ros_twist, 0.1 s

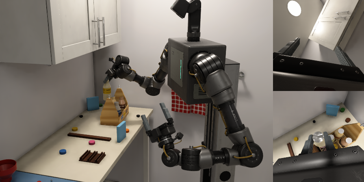R 450 -639 305, 49 -45 -74, -68 -73 0, 32. L 304 238 379, 26 -59 76, 56 -55 -62, 110. Base. Camera 556 1429 824, -15 -95 -28, -99 16 -1

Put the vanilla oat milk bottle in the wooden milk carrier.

right_twist: {linear: {x: -0.228, y: -0.071, z: -0.013}, angular: {x: -0.04, y: 0.01, z: -0.15}}
right_gripper: {position: 0.001}
left_twist: {linear: {x: 0.000, y: 0.000, z: 0.000}, angular: {x: 0.00, y: 0.00, z: 0.00}}
left_gripper: {position: 0.110}
cmd_vel: {linear: {x: 0.000, y: 0.000}, angular: {z: 0.00}}
